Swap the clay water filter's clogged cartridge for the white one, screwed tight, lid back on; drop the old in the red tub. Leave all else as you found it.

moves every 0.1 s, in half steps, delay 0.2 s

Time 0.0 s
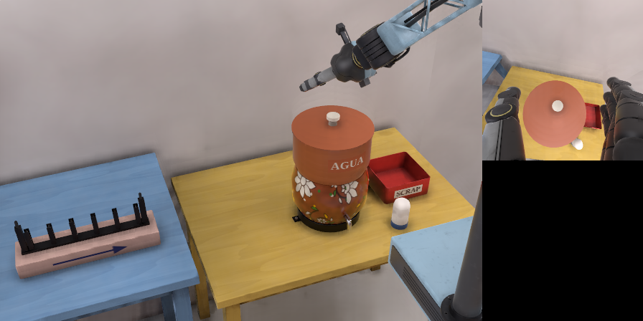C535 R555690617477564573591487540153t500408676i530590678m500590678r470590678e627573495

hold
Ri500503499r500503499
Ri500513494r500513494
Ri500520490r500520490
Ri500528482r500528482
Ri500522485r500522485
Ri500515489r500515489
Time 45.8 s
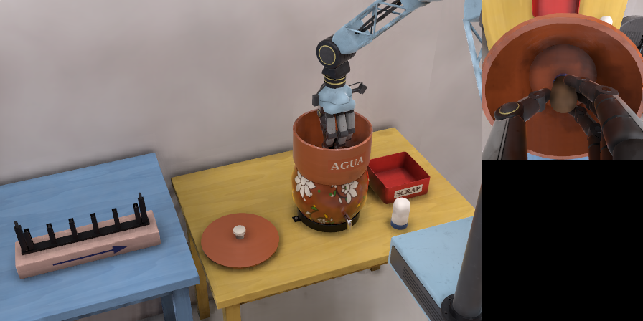C535 R554743622500600499548499412044t500467677i530510679m500534678r470516679e618600561

hold
hold
R500484502
R500466502500508500500
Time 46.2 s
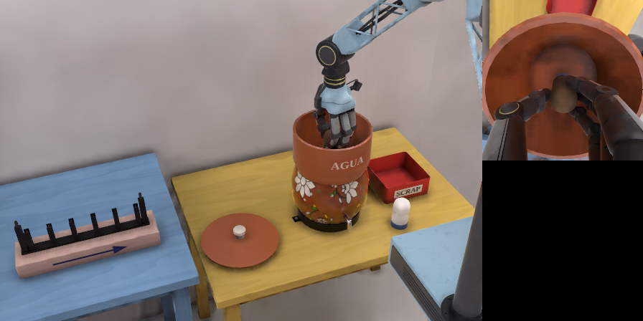C535 R554743622500600500554500416044t500467677i530510679m500534678r470516679e619600561

R500444500500530500500
R500430498500554500500
R500420500502568500500m500484496
R500416500500572498500
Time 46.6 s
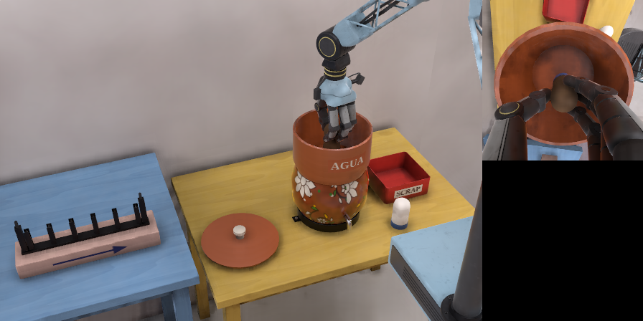C535 R554733622500600500536500407044t500469677i530509678m500535679r470515679e619595555

R500418500500572498500
R502420500500572500500
R518428507500572502500
R539440517502570504500
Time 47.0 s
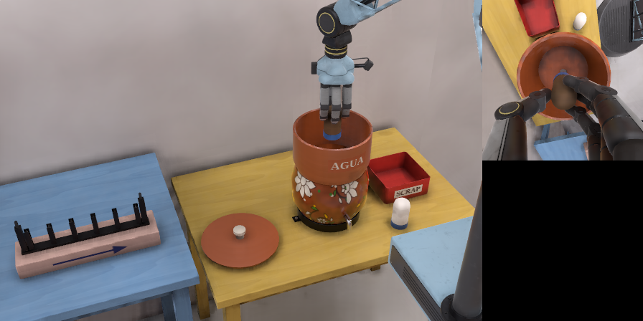C535 R554717622500600500485500401043t500469677i530508678m500535679r470515679e618589545

R568466531501562508500
R591486541503556512500
R605498546503552514500
R605498546503550514500
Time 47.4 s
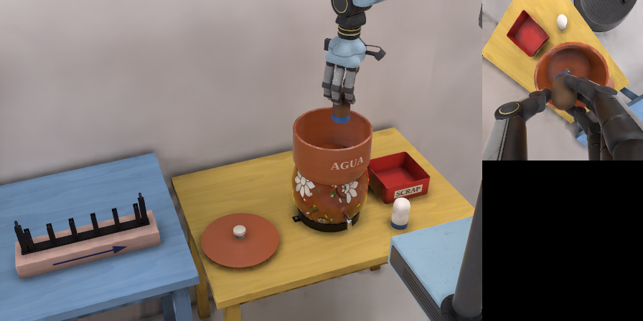C535 R564709627496600502447500415043t500469677i530508678m500535679r470515679e620586539

R603498544501550514500
R603502544501552516500
R603510544501556518500
R597518541499562520500
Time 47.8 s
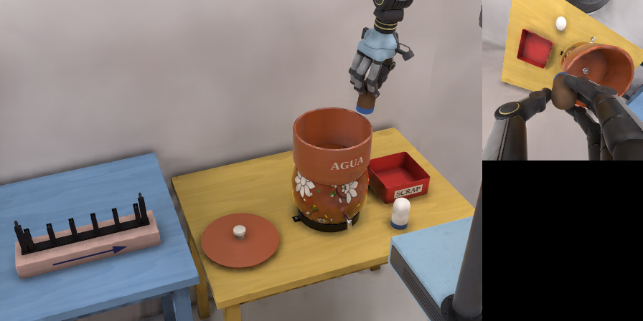C535 R585709637487599506420493440043t500469677i530508678m500535679r470515679e628584537

R584530536494564522500
R568542529492566524500t500526491i500489495m500484495
R555552522490566523500
R541558515488566523500
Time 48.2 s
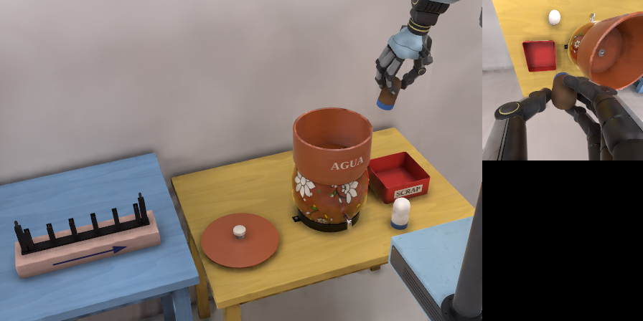C535 R605715646475596512404477487043t500469677i530508678m500535679r470515679e637586541

R529564510488566525500
R522572506486566525500e517522535
R514576501484564527500e519526539
R506578498482564527500
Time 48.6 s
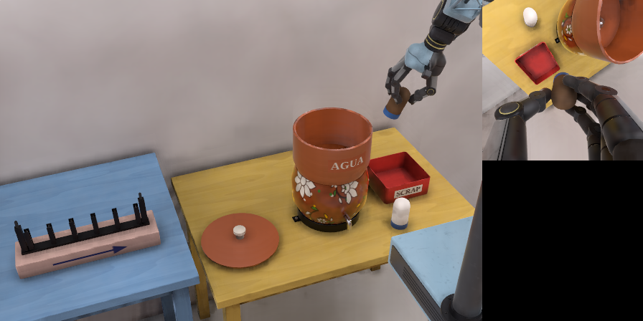C535 R612728649466592518414461534043t500468677i530508678m500535678r470515679e642590548

R504580498480564529500
R502582496480562529500
R502584496478560530500
R502582496476560530500
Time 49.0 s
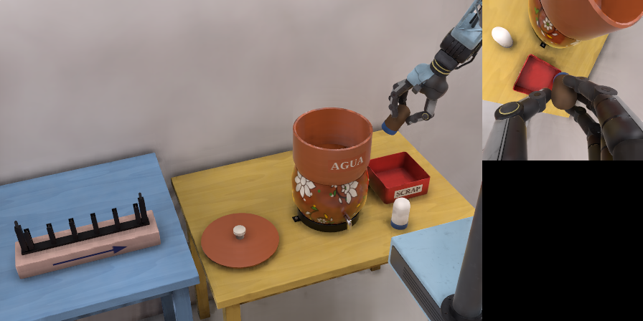C535 R613745649457587522448456573043t500468677i530508678m500535678r470515679e647597558

R502580498476558532500
R500580496474556532500
R500576496474552530500
R500566498476546528500e551558542
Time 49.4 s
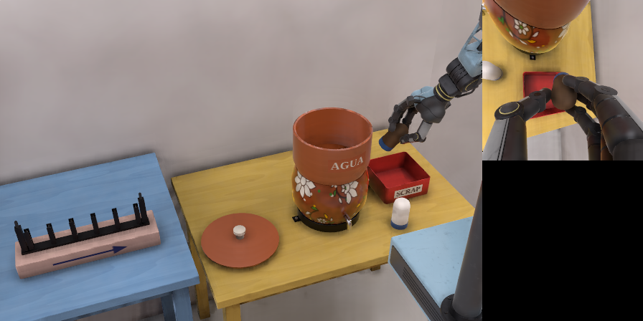C535 R613762649449582526493465593043t500468677i530508678m500535678r470515679e659608569

R500554498480538523500e544550533
R500542498485528519500e536542525
R498524498493516512500e523526514
Ri500490496r500484493e510510505
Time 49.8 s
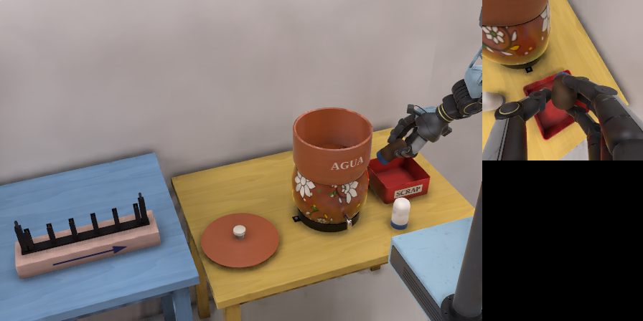C535 R613774648443577529524482595043t500468677i530508678m500535678r470515679e667618576

hold
R500498500500500500500
hold
hold
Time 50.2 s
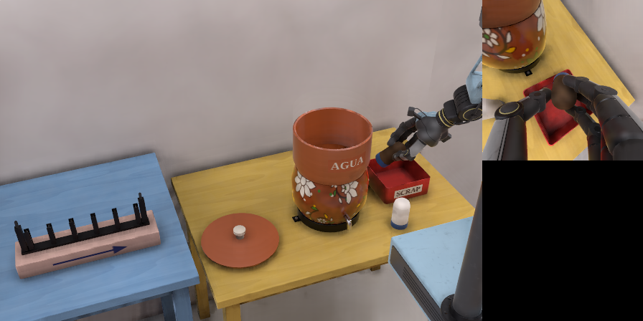C535 R613775648443576530527483595043t500468677i530508678m500535678r470515679e668619577

R502522504
R501546510
R501564514
R501562512
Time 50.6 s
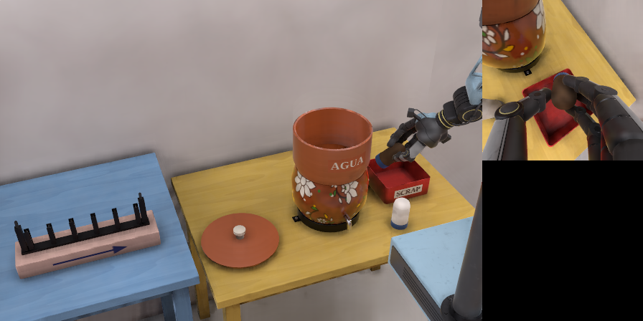C535 R613778649443576530527483595043t500468677i530508678m500535678r470515679e669621577

R501552508
R501540508
R500522506
hold
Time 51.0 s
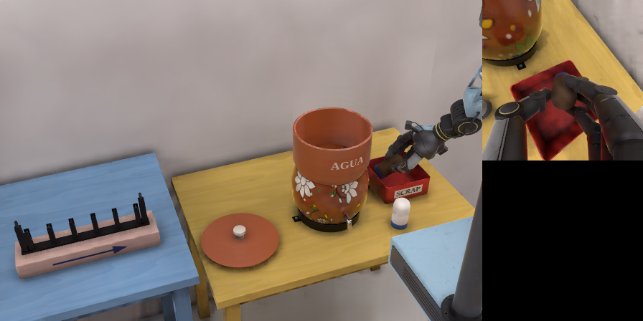C535 R613791652443576530527483595043t500468677i530508678m500535678r470515679e673634585

hold
hold
hold
Rt500520494i500493497m500487497r500488495
Rt500507498i500497499m500496499r500496498
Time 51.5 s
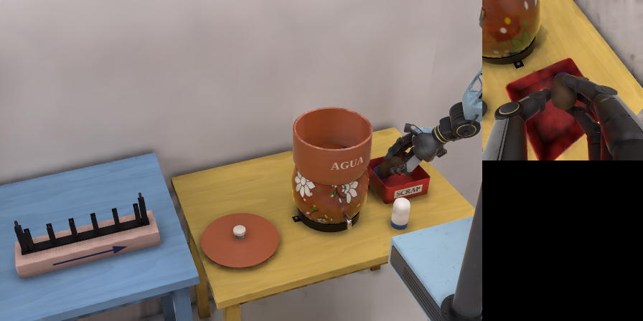C535 R613792652443576530527483595043t500468677i530508678m500535678r470515679e674635586

R500496500t500499500i500501500m500501500r500501500
R500494500
Rt500499500i500501500m500501500r500501500
R500490498i500502500
R502466498496504500500t500497500i500505501m500502500r500502500
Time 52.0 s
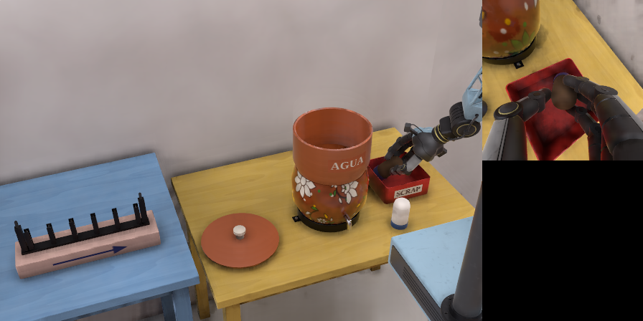C535 R613791652443576530527483595047t500467677i530509678m500537678r470516679e674634586

R504436496492506499500t500494500i500512501m500506500r500507499
R502412494488510497500t500492499i500518500m500510499r500511497
R503406488484516495500t500490499i500527499m500513499r500513497
R496422472478524492500t500490499i500534499m500515499r500521497
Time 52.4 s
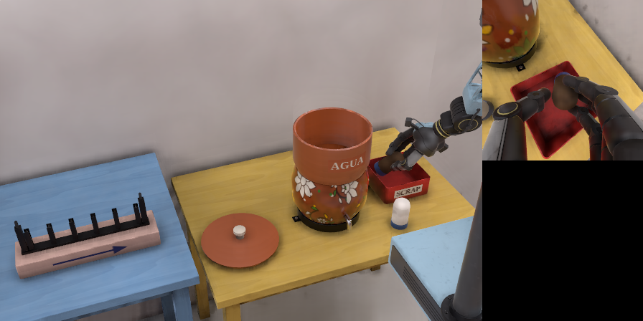C535 R614783651444578529530486594056t500463677i530512677m500542679r470523680e667623580

R493444453471530490500t500491500i500532499m500514499r500523497
R490468443469534490500i500534498r500519497
R488486441469536488500t500498500i500528498m500499500r500512498
R488500439471536486500i500523498m500491501r500505499
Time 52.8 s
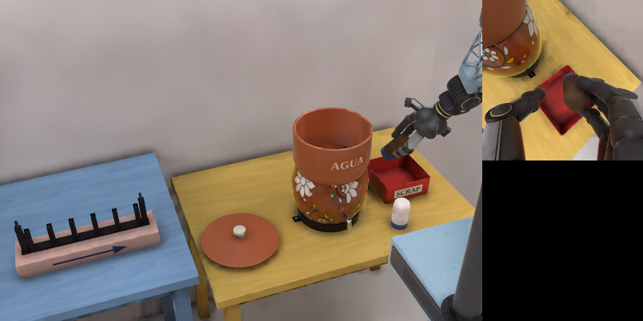C535 R614769645454585525547500589090t500453676i530539676m500566677r470547676e649607570

R486506441473536486500t500502499i500506501m500489501r500499501
R486512439475536484500i500488503m500491501r500491502e423482480
R488516439475536484500t500502500i500483504m500493501r500490503e431488483
R489518437475538482500i500485502m500494501r500492502e429492485
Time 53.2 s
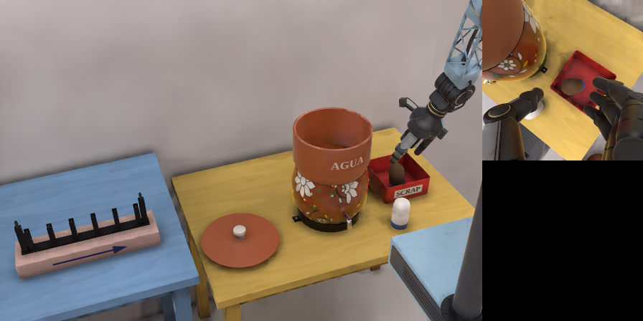C535 R611769632467593518568510572084t500453676i530561675m500559677r470554675e633602565

R488518439477538482500m500495500r500495501e421494484
R486518439479538480500m500496500e413498484
R486520439481540481500m500497500e407502483
R486522439483540479500m500497500e405506481
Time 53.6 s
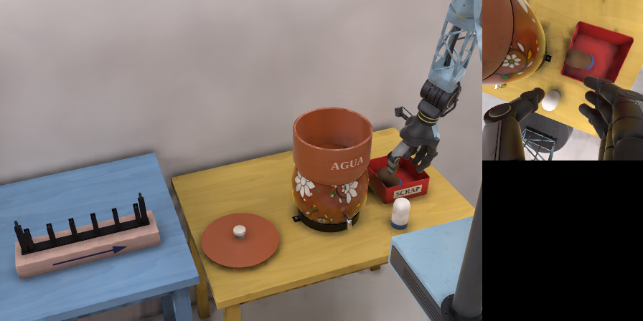C535 R610772619481598510586512549075t500454676i530545678m500552678r470544678e619600562

R488520443485536479500m500497500e403512481
R492518449487532481500m500496500e403516481
R494512466493522487500e425514485
R497506484496510494500m500497500e458508493
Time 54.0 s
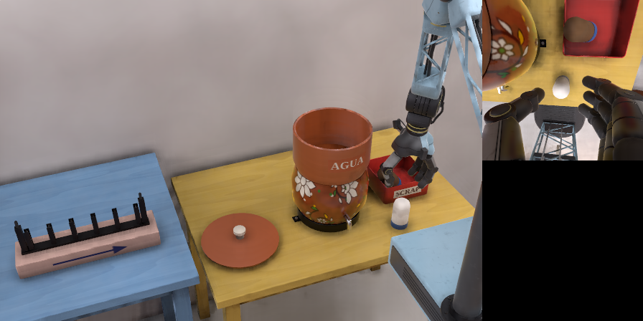C535 R608776608494600503596505526073t500454676i530544678m500550678r470544678e606601559

Rm500497500e484504499
Rm500497500
Rm500497500
R500514500
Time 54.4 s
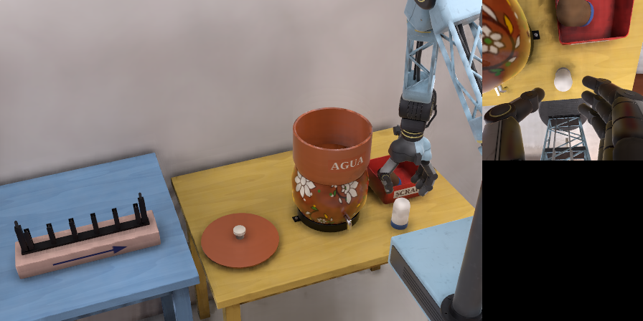C535 R607777604499600500599500516069t500454676i530544678m500546678r470543678e597603557

R500532500
R500550500
R502558498
R502558498
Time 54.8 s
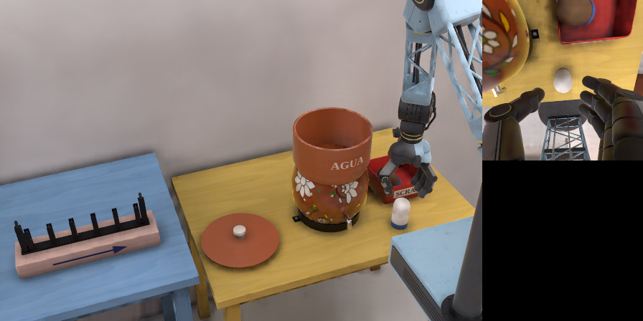C535 R607781604500600500599500516067t500454676i530544678m500544678r470543678e597606562

R502554500
R502546500
R500538498
R500524498
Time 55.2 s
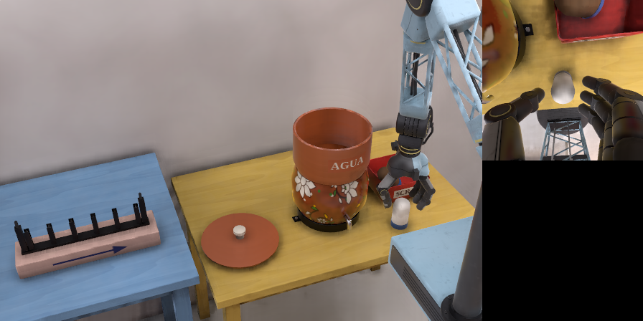C535 R607793604500600500599500516067t500454676i530544678m500544678r470543678e599614571

R500512498
hold
hold
R500498500
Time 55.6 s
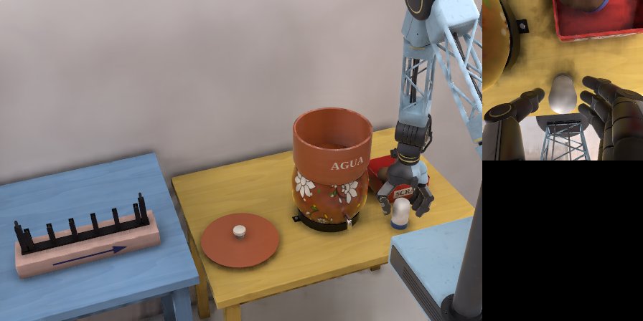C535 R607798604500600500599500516067t500454676i530544678m500544678r470543678e601617574

R500496502
R500496504
hold
hold
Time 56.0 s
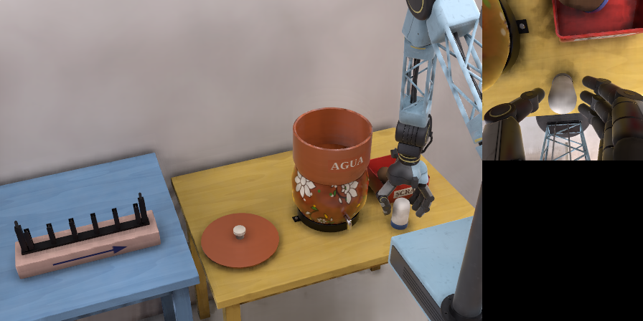C535 R607797604500600500599500516067t500454676i530544678m500544678r470543678e601616574

hold
Rt500504500i500497500m500497500r500497500
Rt500505500i500495500m500495500r500495500
Rt500505500
Rt500505500i500495500m500495500r500495500
Rt500505500i500495500m500495500r500495500
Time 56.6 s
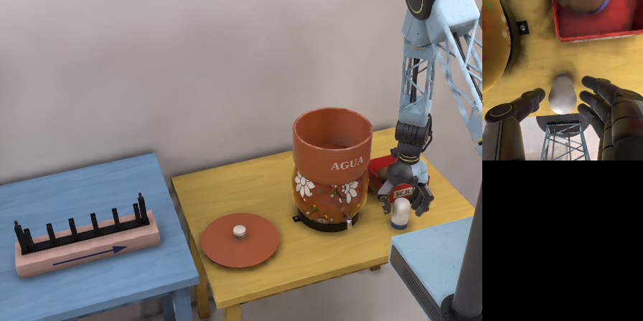C535 R607797604500600500599500516061t500457676i530541678m500541678r470541678e601616574

Rt500505500m500495500r500495500
Rt500505500i500495500m500495500r500495500
Rt500506500i500495500m500495500r500495500
Rt500506500m500495500r500495500
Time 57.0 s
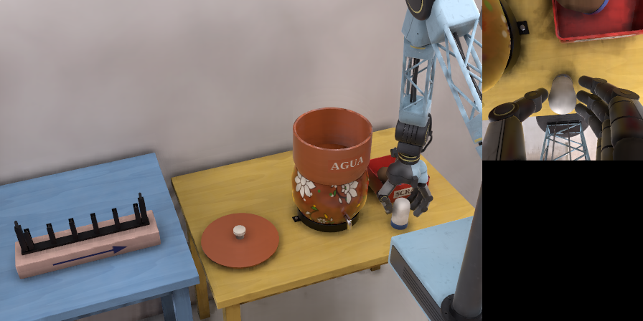C535 R607797604500600500599500516050t500462676i530536678m500535678r470535678e601616574

Rt500501500i500496500m500501500r500495500
Ri500496500r500495500
Ri500496500m500500499r500495500
Rt500500499i500496500r500495500
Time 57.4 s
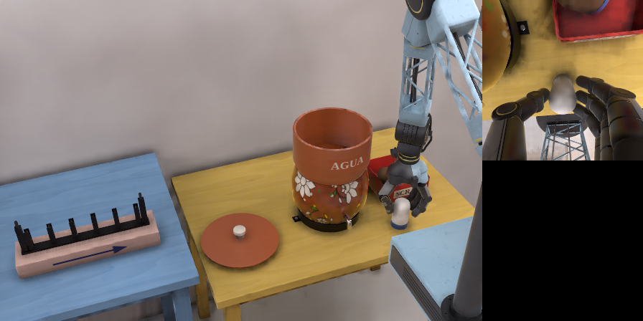C535 R607797604500600500599500516047t500464677i530532678m500534678r470530678e601616574

Ri500496500r500495500
Ri500496500r500495500
Ri500496500m500501500r500495500
Ri500496500r500495500
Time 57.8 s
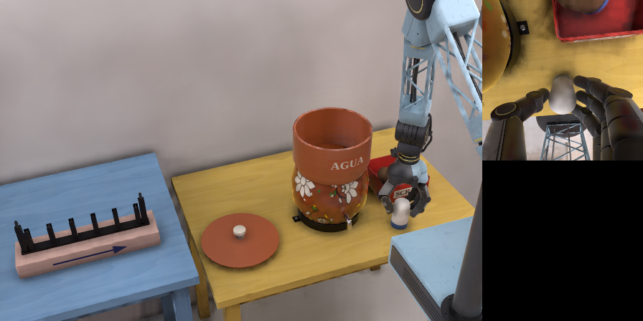C535 R607797604500600500599500516048t500463676i530527678m500535678r470525678e601616574

Ri500496500r500495500
Ri500496500r500495500
Ri500496500r500495500
Ri500496500r500500499
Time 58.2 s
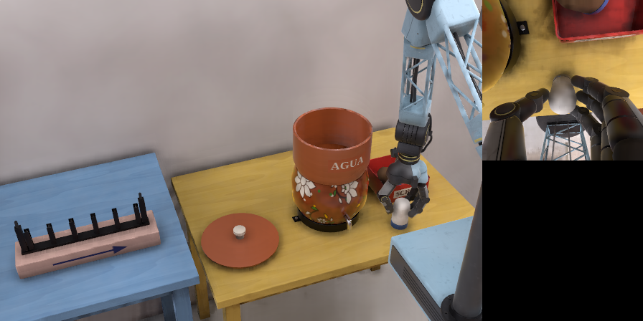C535 R607797604500600500599500516049t500463676i530523678m500535678r470519678e601616574

Ri500496500r500501500
Ri500496500
Ri500496500
Ri500496500
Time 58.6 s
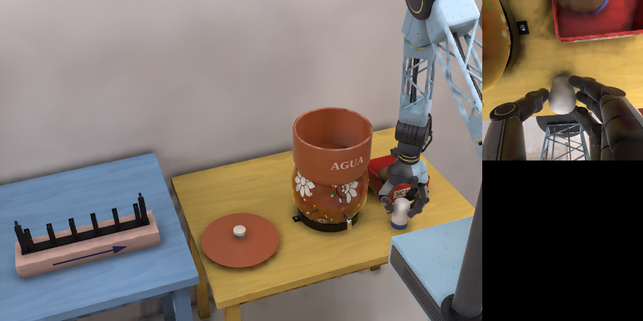C535 R607797604500600500599500516049t500463676i530518678m500535678r470518678e601616574

Ri500496500
Ri500495500
Ri500495500
Ri500495500
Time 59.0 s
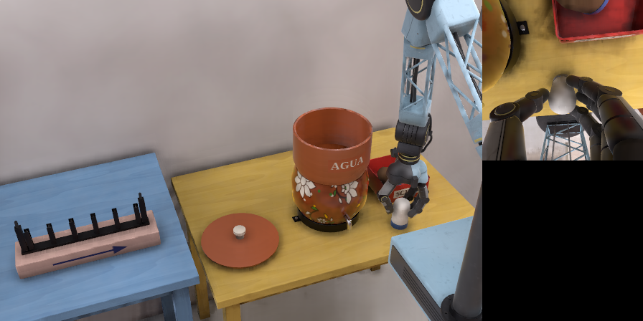C535 R607797604500600500599500516049t500463676i530514678m500535678r470518678e601616574

Ri500494499
Rt500508499i500496498m500497500r500496499
Rt500516496i500492496m500492499r500491497
Rt500523493i500489495m500489498r500488496
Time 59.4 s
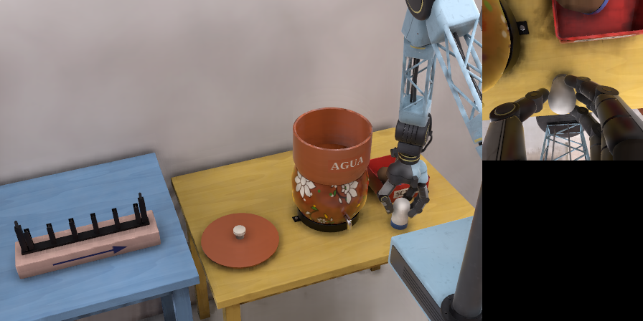C535 R607797604500600500599500516049t500463676i530511679m500535678r470518678e601616574

Rt500519494i500490495m500491498r500490496
Rt500515496i500492497m500492498r500491497
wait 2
R500466500500496500500
R500432500500492500500
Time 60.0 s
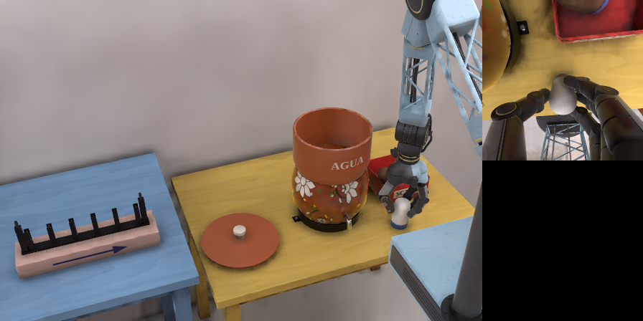C535 R607797604500600500599500516044t500466675i530509678m500533678r470517678e601616574

R500402500500480500500t500516496m500491498r500490497
R500394500500470500500
R500388502500464500500t500518495i500491497m500490498r500489496
R500386498498462498500t500520494i500490496m500489497r500488495
